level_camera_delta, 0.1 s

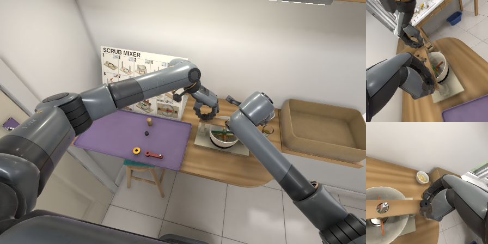R 272 562 417, 0 100 1, 75 0 66, 21, tips 17 28 123, 25 66 124, 6 65 124, -13 42 58. L 89 563 463, -1 100 -1, -99 -1 14, 20, tips 18 -28 123, 25 -64 124, 6 -65 125, -13 -41 59. Base. Head 11 53. Camera 715, 0 80 61, 100 0 0

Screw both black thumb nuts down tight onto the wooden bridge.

R500500500499503499501t500499501i500501501m500501501r500499500 L500503500499503500501t500501500i500499500m500499501r500501500 B500500500 E499500
